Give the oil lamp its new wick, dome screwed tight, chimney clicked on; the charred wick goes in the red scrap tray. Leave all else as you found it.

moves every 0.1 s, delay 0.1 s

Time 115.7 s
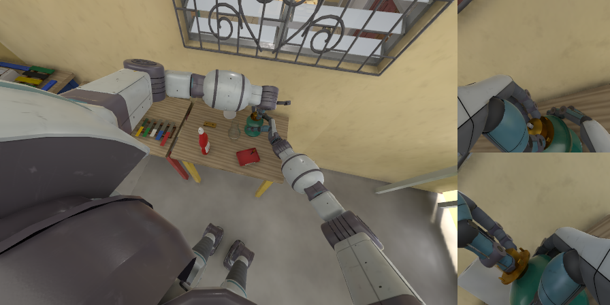C564 R541687398419527552555501584097t520494654i530613654m506611654e590633244 L538668397499600500506500400028t524465653i534417654m508417654e428586359

L502499501500519499500e483488502
L501499501500519499500
L502499501499529499500
L502499501499543499500e471478501
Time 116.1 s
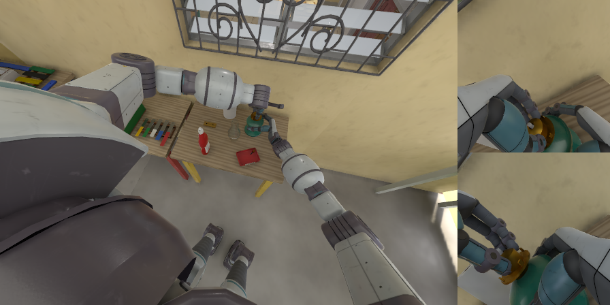C564 R541687398419527553555501584097t520494654i530613654m506611654e590633244 L538668397499600500483500402028t525465653i533416654m508418654e423582359

L503500500499550499500t497467487i499515495
R500500500500500500500 L500500500500494500500t492468487i501517495m500513494e504504500
hold
Lt489467487i502518495m499511495
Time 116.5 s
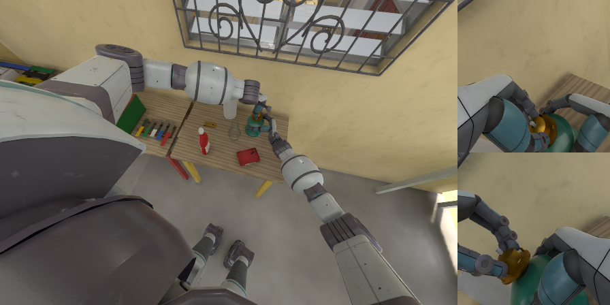C564 R542687398421527554557501582097t520494654i530613654m506611654e590634243 L538668398498600501459500409028t529465653i531414654m509420653e417577360

Lt500468488i499517495m499515494
Rt501536503i500468498
Lt502473491i499513496m500512495
L500499500500500499500t500489497i500505499m500505498
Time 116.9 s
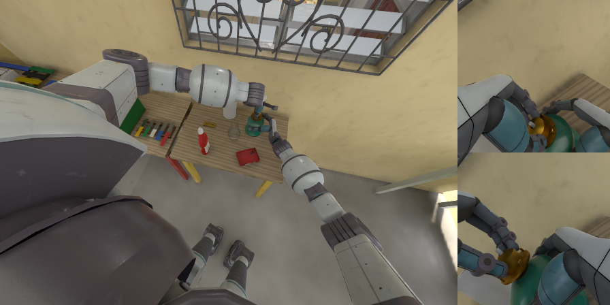C564 R541687398420527554556501583097t520495654i530613654m506611654e590633243 L537668398498600501466500406028t526466653i532415654m509419653e419580359

L501499499500498500500t499500500i501500500m500499500
Lt499500500i500499500
Lt499500500i500499500m500499500
Lt499500500i500499500
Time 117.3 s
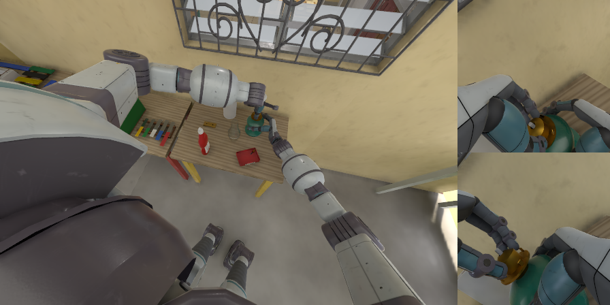C564 R541687398420527553555502583097t520495654i530613654m506611654e590633243 L538667398498600501468500405033t526469653i532413654m509417653e419580359

L500499500t500501499i500498500m500498500
Lt499507499i500493500m500493500
Lt497512500i501490500m500487501
Lt497509501i501493501m500490501
Lm500495501
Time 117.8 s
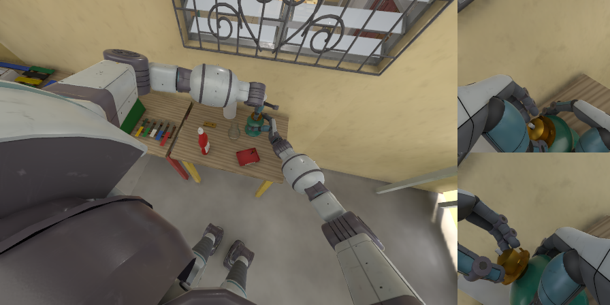C564 R541687398420527553555502583097t520495654i531613654m506611654e590633244 L538667398498600501468500405051t524477653i533405654m509407654e419580359

Lt499500500i500501500
L500500499500499499500t499499500i500502500
L501499499499498498500
L501499498499498498500i500501500
hold
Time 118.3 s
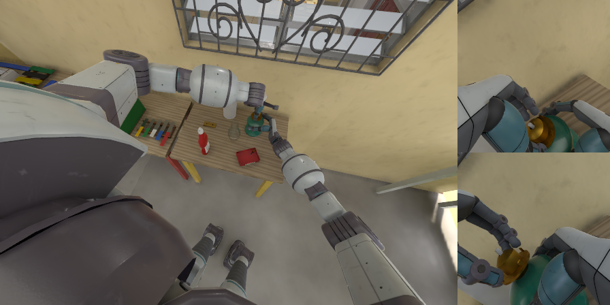C564 R541687398420527553555502583097t521495654i531613654m506611654e590633244 L538667397500600500469500405054t522479653i533405655m509405655e419580359

L500500499500498500500
L500499500500495500500
L500499500500488500500
L500500500500478500500
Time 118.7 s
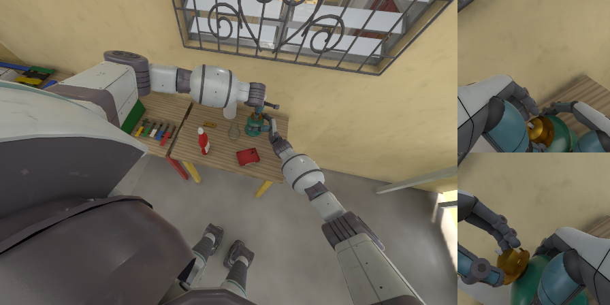C564 R541687398420527553555502583097t521495654i531613654m506611654e590633244 L538667397501600499475500403053t522479653i533405655m509405655e420581359

L500500500500468501500e528514500
L501500499500460501500
L501499499500455501500e543519498
Rt501534503i499468498 L500501499500453501500
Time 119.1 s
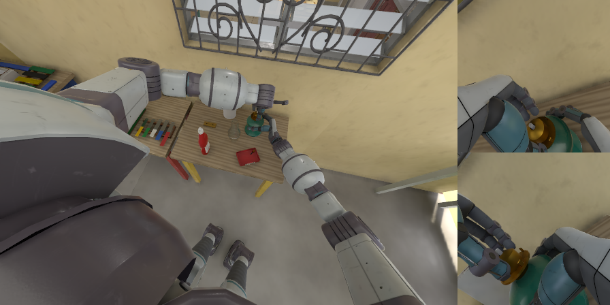C564 R541687398420527553555502583097t521495654i531613654m506611654e590633244 L538667397502600499521499402053t522479653i533405655m509405655e433589358

L501499500500456502500
L501500499500461502500e540517493
L501500499500471502500
L500500499500484501500
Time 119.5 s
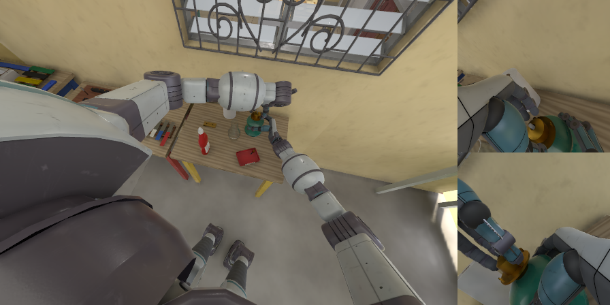C564 R541687398420527553555502583097t521495654i530613654m506611654e590633244 L538667397502600499567498426053t522479653i533405655m509405655e445594356

hold
hold
hold
Lt500497500i500504500m500503500
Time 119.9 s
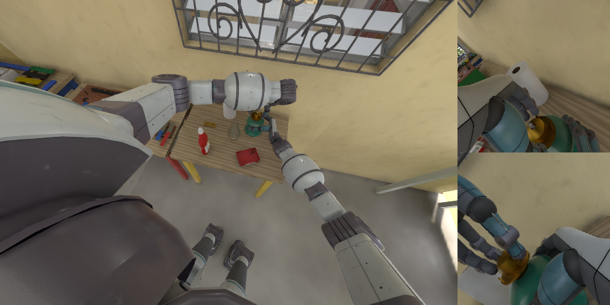C564 R541687398420527553555501583097t521495654i530613654m506611654e590633244 L538667397501600499577499436053t522479653i533405655m509405655e449596355

Lt500494500i500507500m500507500
Lt500491500i500510500m500510500
Lt500489500i500511500m500511500
Lt500490500i500501500m500511500
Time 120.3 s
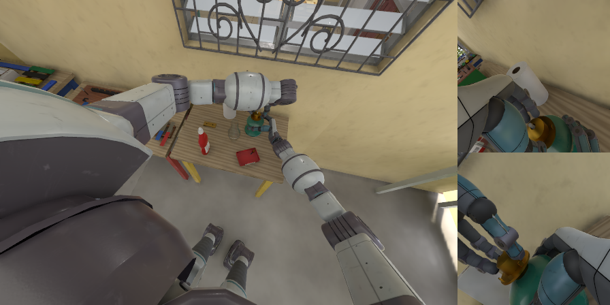C564 R541687398420527553555501583097t521494654i530613654m506611654e590633244 L538667397501600499577499436042t522473653i533411655m509411655e449596355

Li500500499m500506500
Lt500496499i499508499m500502499
Lt501482495i499516497m500509496
Lt503470489i498519495m499516492
